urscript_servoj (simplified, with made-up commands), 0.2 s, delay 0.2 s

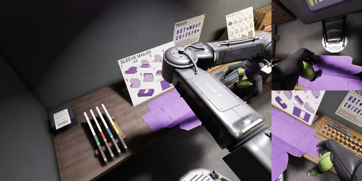R joints -8 69 2 113 72 -62 23, 396 -363 911, -17 26 -95, 98 5 -17, 89, tips 15 -5 125, 21 99 125, 4 99 125, -13 99 122, -28 100 105. L joints 96 -5 -86 106 100 -86 -35, 270 -94 1048, 43 28 -86, 71 48 52, 26, tips 15 -26 124, 21 -67 126, 4 -67 125, -13 -68 122, -27 -70 109. Torso joints 466. Base. Camera 116 441 1495, 64 -34 -69, -52 -85 -7
right: servoj([-0.1361, 1.2016, 0.0269, 1.9668, 1.2548, -1.0738, 0.4040])
right: rq_move(18)
right: set_thumb([0.015, -0.005, 0.125])
right: set_index([0.021, 0.099, 0.125])
right: set_middle([0.004, 0.099, 0.125])
right: set_ring([-0.013, 0.099, 0.122])
right: set_little([-0.028, 0.100, 0.105])
left: servoj([1.6813, -0.0858, -1.5018, 1.8466, 1.7451, -1.5092, -0.6182])
left: rq_move(186)
left: set_thumb([0.015, -0.026, 0.124])
left: set_index([0.021, -0.067, 0.126])
left: set_middle([0.004, -0.067, 0.125])
left: set_ring([-0.013, -0.068, 0.122])
left: set_little([-0.027, -0.070, 0.109])
set_torso([0.466])
set_base([0.000, 0.000, 0.0000])

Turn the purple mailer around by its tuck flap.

right: servoj([-0.1354, 1.1985, 0.0229, 1.9642, 1.2516, -1.0713, 0.4022])
right: set_thumb([0.015, -0.005, 0.124])
right: set_index([0.021, 0.099, 0.126])
right: set_ring([-0.013, 0.100, 0.122])
left: servoj([1.6456, -0.1553, -1.5350, 2.0106, 1.7067, -1.5107, -0.8802])
left: rq_move(187)
left: set_ring([-0.012, -0.068, 0.122])
left: set_little([-0.028, -0.069, 0.109])
set_torso([0.468])
set_base([0.000, 0.000, 0.0003])
